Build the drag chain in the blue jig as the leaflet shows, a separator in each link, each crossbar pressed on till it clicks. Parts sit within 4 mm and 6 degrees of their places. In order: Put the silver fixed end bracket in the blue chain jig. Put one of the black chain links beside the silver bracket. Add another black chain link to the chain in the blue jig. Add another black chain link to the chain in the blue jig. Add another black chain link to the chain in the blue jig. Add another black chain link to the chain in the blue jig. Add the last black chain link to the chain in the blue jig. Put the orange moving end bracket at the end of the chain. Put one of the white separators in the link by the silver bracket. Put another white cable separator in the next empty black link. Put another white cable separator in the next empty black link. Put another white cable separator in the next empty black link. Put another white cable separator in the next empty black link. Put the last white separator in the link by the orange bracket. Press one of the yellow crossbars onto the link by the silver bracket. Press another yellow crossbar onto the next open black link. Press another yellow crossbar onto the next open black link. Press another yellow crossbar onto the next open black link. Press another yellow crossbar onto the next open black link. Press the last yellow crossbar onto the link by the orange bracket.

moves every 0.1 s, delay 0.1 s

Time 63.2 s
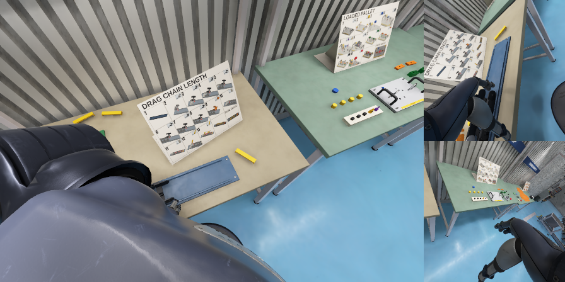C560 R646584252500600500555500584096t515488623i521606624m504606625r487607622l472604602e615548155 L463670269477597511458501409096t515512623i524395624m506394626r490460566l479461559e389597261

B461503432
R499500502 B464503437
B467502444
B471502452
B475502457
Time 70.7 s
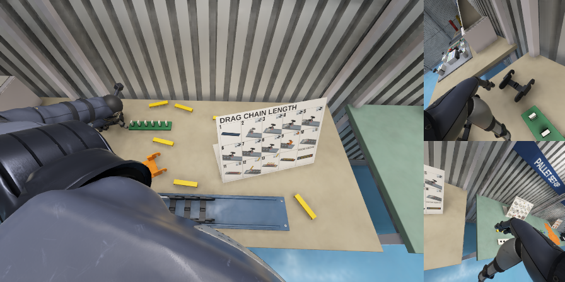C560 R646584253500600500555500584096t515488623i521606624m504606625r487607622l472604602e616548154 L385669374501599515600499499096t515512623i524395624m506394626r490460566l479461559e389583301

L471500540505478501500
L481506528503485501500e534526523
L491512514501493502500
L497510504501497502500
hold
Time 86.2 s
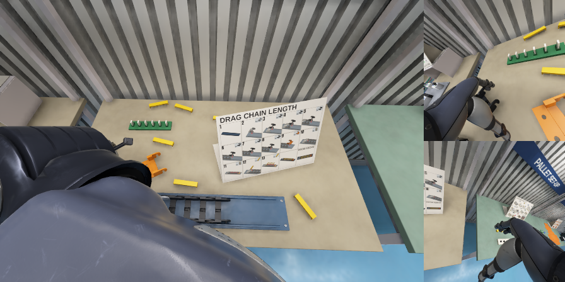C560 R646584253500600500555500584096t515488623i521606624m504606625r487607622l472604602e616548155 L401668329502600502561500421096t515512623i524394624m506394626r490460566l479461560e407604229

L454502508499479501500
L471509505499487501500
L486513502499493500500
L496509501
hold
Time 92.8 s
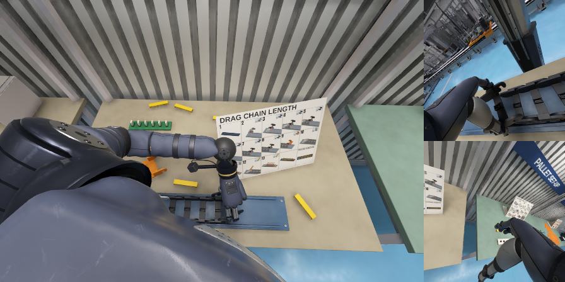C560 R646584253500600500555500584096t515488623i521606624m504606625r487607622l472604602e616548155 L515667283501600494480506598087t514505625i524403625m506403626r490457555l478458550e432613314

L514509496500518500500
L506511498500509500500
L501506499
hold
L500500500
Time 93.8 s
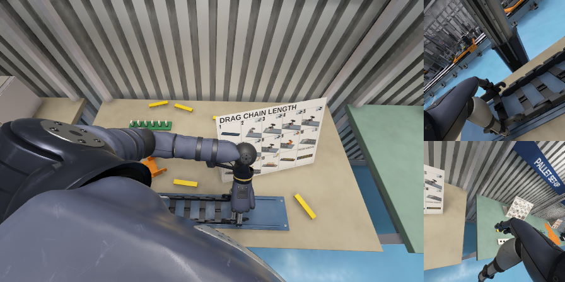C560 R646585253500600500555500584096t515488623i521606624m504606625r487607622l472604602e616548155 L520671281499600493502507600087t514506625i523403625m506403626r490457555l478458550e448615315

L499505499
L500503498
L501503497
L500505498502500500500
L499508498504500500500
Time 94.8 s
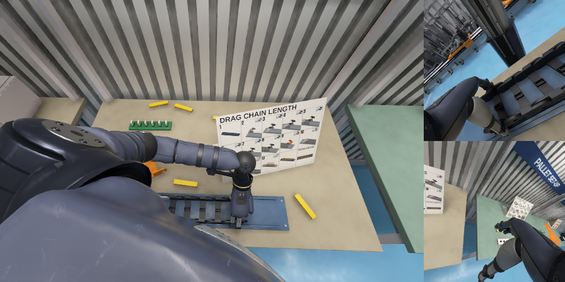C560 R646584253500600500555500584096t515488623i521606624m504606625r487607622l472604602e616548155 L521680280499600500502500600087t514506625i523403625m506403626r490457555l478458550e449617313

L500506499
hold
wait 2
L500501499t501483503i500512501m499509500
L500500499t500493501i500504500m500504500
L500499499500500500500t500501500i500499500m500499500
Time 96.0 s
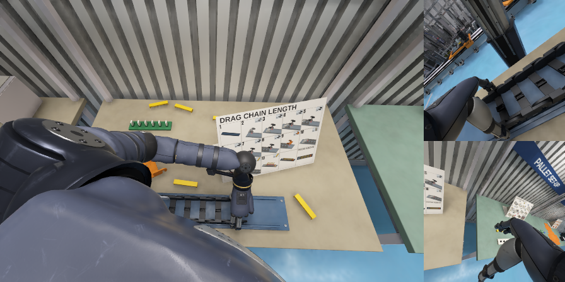C560 R646584253500600500555500584096t515488623i521606624m504606625r487607622l472604602e616548155 L521678280500600499502501600095t515509623i523400626m506399626r490457555l478458550e449617313

L500482501r500501504l500502504
L500486500m500498499r500501507l501501506
hold
L500498500r500501505l501501504
Lr500500502l500500502
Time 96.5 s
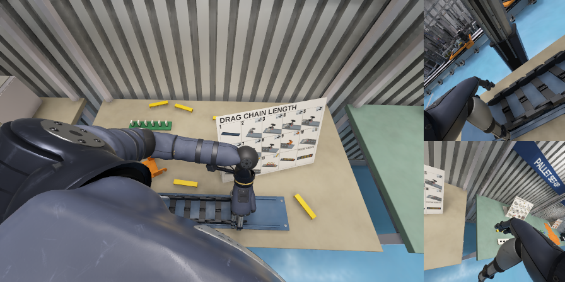C560 R646584253500600500555500584096t515488623i521606624m504606625r487607622l472604602e616548155 L521671280500600499502501600096t515512623i524395624m506394625r490459564l479460558e448616315

Lr500500501
Ll500500501
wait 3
B498500505
B492500518
B484500536
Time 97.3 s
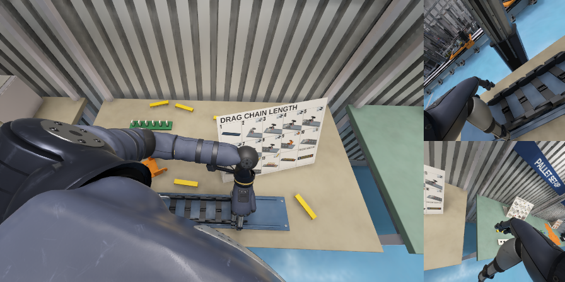C560 R646585253500600500555500584096t515488623i521606624m504606625r487607622l472604602e615548154 L520671280499600499502501600096t515512623i524395624m506394625r490460566l479461560e448616315

R497499500 L497499499 B477499552
B473499562
B472498562
R499499500 B476499554
B482499540
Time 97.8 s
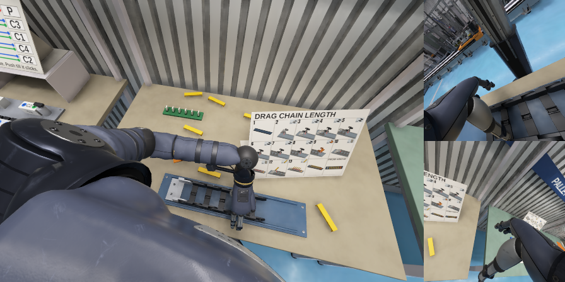C560 R646584254500600500555500584096t515488623i521606624m504606625r487607622l472604602e617548155 L521671280500600499502501600096t515512623i524395624m506394625r490460566l479461560e449616315

R504502500 B490500521
R504502500
L502501501
hold
hold
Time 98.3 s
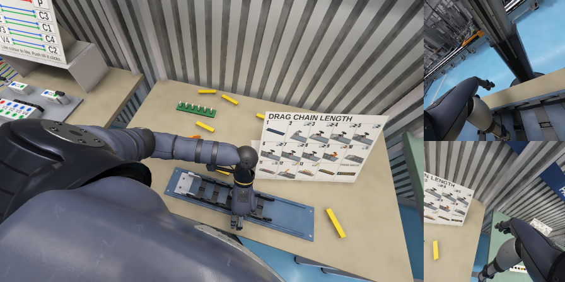C560 R646585253500600500555500584096t515488623i521606624m504606625r487607622l472604602e615548155 L521671280499600499502501600096t515512623i524395624m506394625r490460566l479461560e448616315

hold
hold
hold
hold
hold
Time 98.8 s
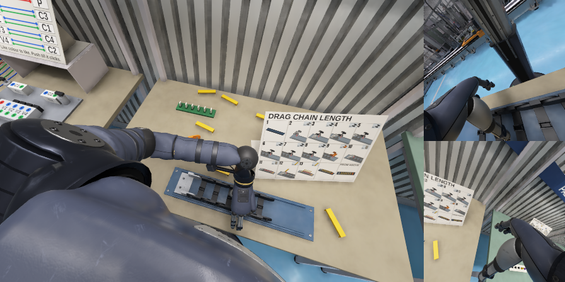C560 R646585253500600500555500584096t515488623i521606624m504606625r487607622l472604602e616548155 L521671280499600499502501600096t515512623i524395624m506394625r490460566l479461560e448616315

hold
L490499500
L478498500
R499500501 L464499500
L452500501500500501500
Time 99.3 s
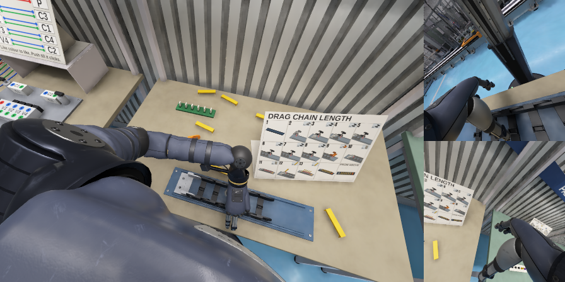C560 R646585253500600500555500584096t515488623i521606624m504606625r487607622l472604602e616548155 L514670280500600499502501600096t515512623i524395624m506394625r490460566l479461560e444615315

L443500502
R499499500 L439500502500500501500
L438501502500501502500
L438500502
L439500503
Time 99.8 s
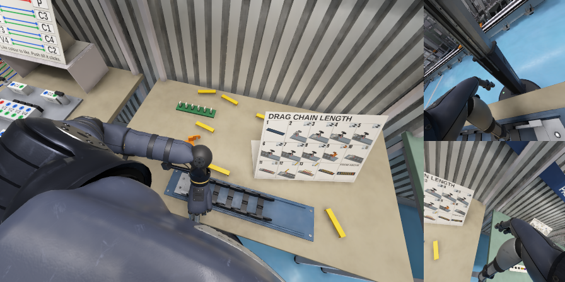C560 R646584253500600500555500584096t515488623i521606624m504606625r487607622l472604602e616548155 L483671281497600499503501600096t515512623i524395624m506394625r490460566l479461560e417603315

L439500507500500502500
L441500515500500503500
L444499523500501503500
L448498531500501503500
L451498537500501504500
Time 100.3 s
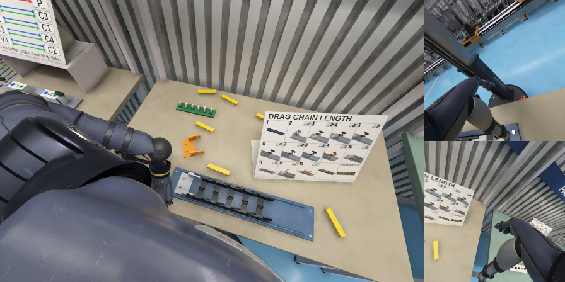C560 R646584253500600500555500584096t515488623i521606624m504606625r487607622l472604602e616548155 L451670289494600500504500600096t515512623i524395624m506394625r490460566l479461560e396580315

L453498540500501504500
L454498542501501504500
L454498542501501505500
L454498541500501505500
L455498541500501504500
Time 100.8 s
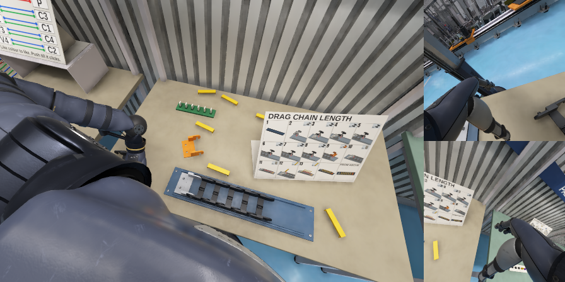C560 R646584253500600500555500584096t515488623i521606624m504606625r487607622l472604602e616548155 L422669313486599500506501600096t515512623i524395624m506394625r490460566l479461560e390562315

L456498541501501504500
L458499539501501504500
L463500534501501503500
L475506523501501502500
L487512511500500502500
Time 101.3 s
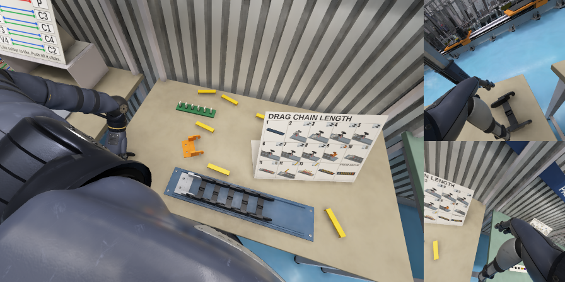C560 R646584253500600500555500584096t515488623i521606624m504606625r487607622l472604602e616548155 L402669331481598501507500600096t515512623i524395624m506394625r490460566l479461560e390561315

L496509503
L500503501
L500500500
hold
hold
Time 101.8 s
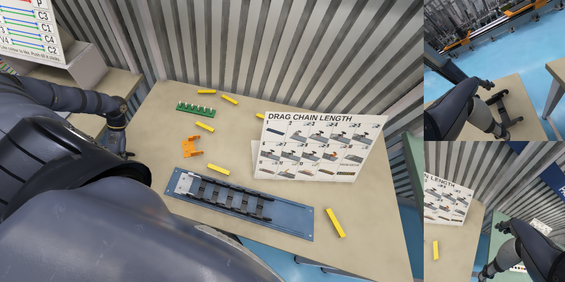C560 R646585253500600500555500584096t515488623i521606624m504606625r487607622l472604602e616548155 L400672333479598501507500600096t515512623i524395624m506394625r490460566l479461560e391565316

hold
hold
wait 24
L501508498501500500500
L502515497
L501520497
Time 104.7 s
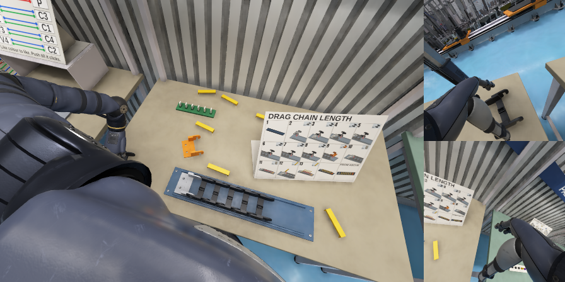C560 R646585253500600500555500584096t515488623i521606624m504606625r487607622l472604602e616548155 L400673333479598502507500600096t515512623i524395624m506394625r490460566l479461560e391566316

L500521499
L500519499
L500514500
L500507500
hold
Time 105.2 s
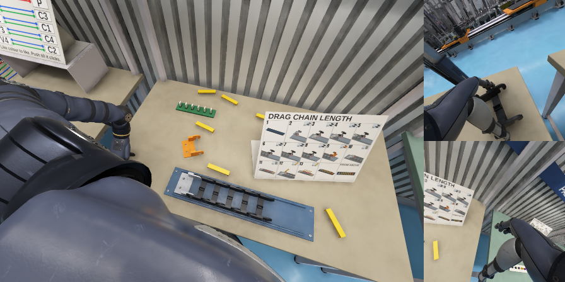C560 R646584253500600500555500584096t515488623i521606624m504606625r487607622l472604602e616548155 L400683332479598502507500600096t515512623i524395624m506394625r490460566l479461560e394574315

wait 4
Lt500498501i500501500m500501500
Lt500490501i500505501m500505500
Lt500491501i500506501
Li500507500m500505500
Lt500501500i500501500m500505500
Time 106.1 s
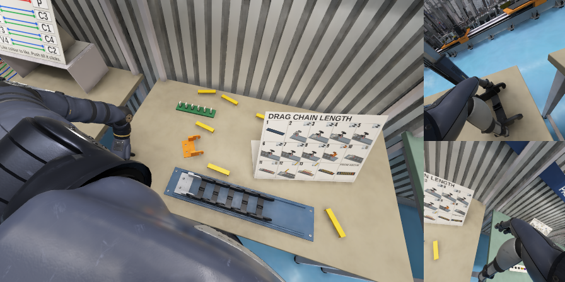C560 R646585253500600500555500584096t515488623i521606624m504606625r487607622l472604602e616548155 L400683332479598502507499600090t515504624i524399625m506398625r490460566l479461560e394574315

Lm500505500
Lm500505500
Lt500491501i500505501m500502500
Lt501479502i499511502m500506501r500500498l500500498
Lt501470501i499514502m500511500r500500497l501500497
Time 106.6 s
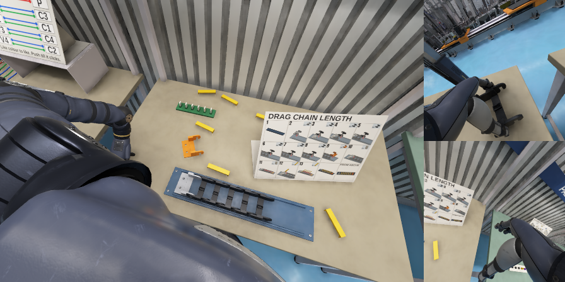C560 R646584253500600500555500584096t515488623i521606624m504606625r487607622l472604602e616548155 L400683332479598502507499600087t515504624i524401625m506402625r490460566l479461560e394574315

Lt501471501i499515502m500514500
L500499500t501472500r500500497l501499497
L500498500r500500497
L500493500l500500498
L501486499r500500497l500500498
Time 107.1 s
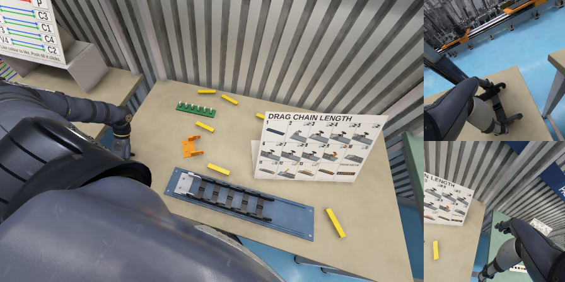C560 R646584253500600500555500584096t515488623i521606624m504606625r487607622l472604602e616548155 L400682332479598502507499600085t515502625i524402625m506402625r490460561l479460555e394573315

L510477496
L522468491r500499497l500499498
L536469486
L549478482499500500500
L556488479t500473500r499499498l500499498
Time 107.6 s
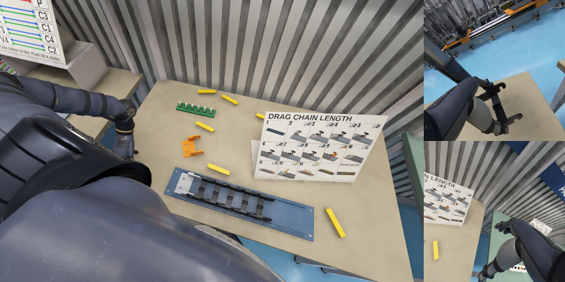C560 R646584253500600500555500584096t515488623i521606624m504606625r487607622l472604602e616548155 L412669328479598502507499600085t515502625i524402625m506402625r490459558l479459553e391564316

L558495478
L558498478499499500500e515527507
L558499478498499500500e519531508
L558499478e523534508
L558499478499500500500
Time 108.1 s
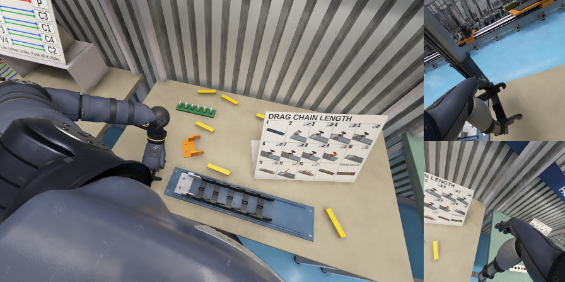C560 R646584253500600500555500584096t515488623i521606624m504606625r487607622l472604602e616548155 L447667314479598500506501600085t514502624i524402625m506402625r490458556l478459551e400580319

L559498478
L559498478499499500500
L558499478
L558499478499500499500
L558499478499500499500
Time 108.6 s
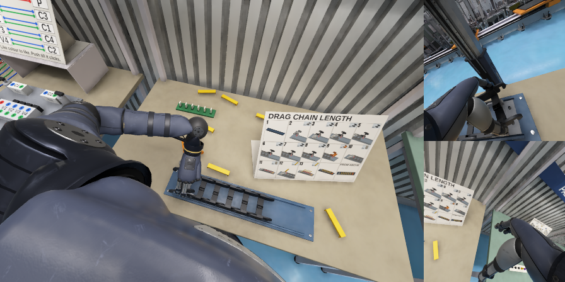C560 R646584253500600500555500584096t515488623i521606624m504606625r487607622l472604602e616548155 L476666303479598499506503600085t514502624i524402625m506402625r490458556l478459551e415596321

L558498478
L558498478499500500500
L558499477
L558499478499499499500
L558498478499499499500
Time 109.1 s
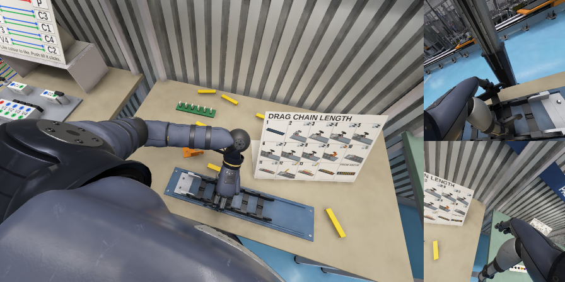C560 R646584253500600500555500584096t515488623i521606624m504606625r487607622l472604602e616548155 L508665291479598497506505600085t514502624i524402625m506402625r490458556l478459551e443610321

L555498479
L551498481
L541499484
L529499488499500499500
L516499494
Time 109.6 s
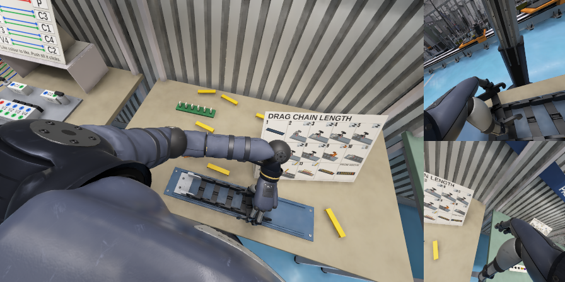C560 R646585253500600500555500584096t515488623i521606624m504606625r487607622l472604602e616548155 L534665281479598496505506600085t514502624i524402625m506402625r490458556l478459551e471614315

hold
L500500500
Lt502473500i499516501r500499500
R500500499
B503500495
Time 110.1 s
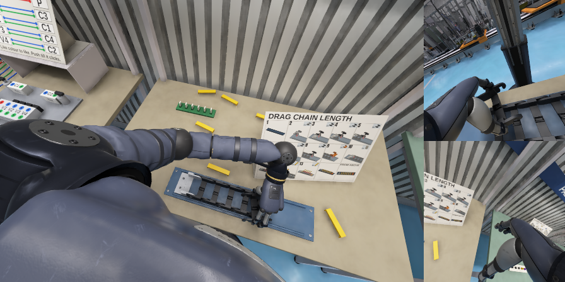C560 R646584253500600500555500584096t515488623i521606624m504606625r487607622l472604602e616548155 L538664280479598495505506600085t514502624i524402625m506402625r490458556l478459551e475614314

B509500480
R501500500 B517499461
L502500501500500501500 B523499445
R504502500 B526498438
B525498439
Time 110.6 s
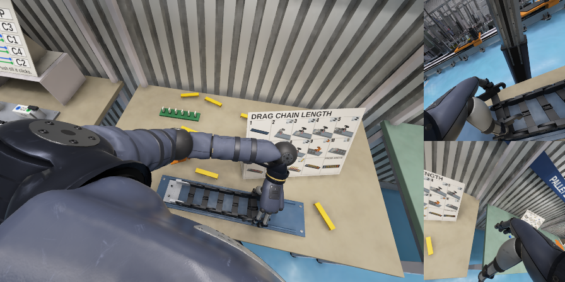C560 R646584253500600500555500584096t515488623i521606624m504606625r487607622l472604602e617548156 L538664280479598495505506600085t515502624i524402625m506402625r490458556l478459551e473614312

R500500498 B521499449
B515499466
R496498499 B507500484
R496498501 L497499500
hold
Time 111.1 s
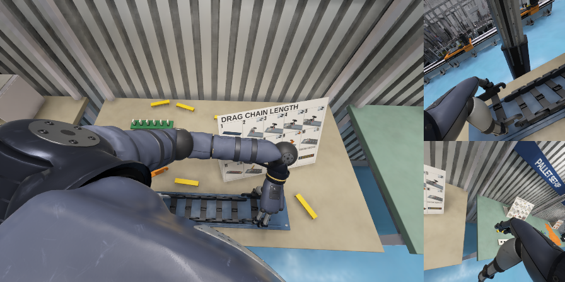C560 R646585253500600500555500584096t515488623i521606624m504606625r487607622l472604602e615548155 L537664280478598495505506600085t515502624i524402625m506402625r490458556l478459551e475614314

hold
hold
hold
hold
L499500500
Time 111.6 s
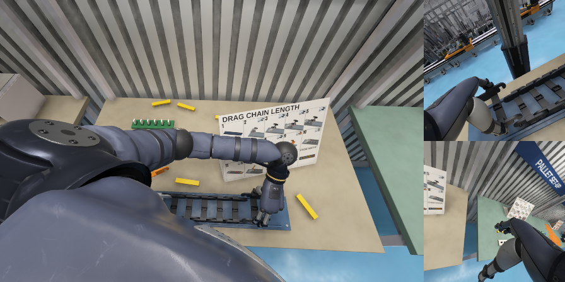C560 R646585253500600500555500584096t515488623i521606624m504606625r487607622l472604602e615548155 L537664280479598495505506600085t515502624i524402625m506402625r490458556l478459551e475614314

hold
hold
L500505502
L500511503500499500500
L500513502
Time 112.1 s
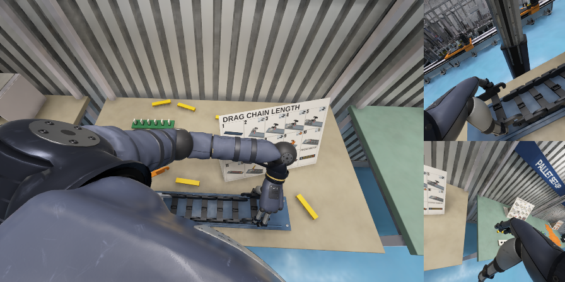C560 R646584253500600500555500584096t515488623i521606624m504606625r487607622l472604602e616548155 L537666280479598495505506600085t515502624i524402625m506402625r490458556l478459551e475614314

L500512501
L500508500
hold
hold
hold
L500501501499500499500
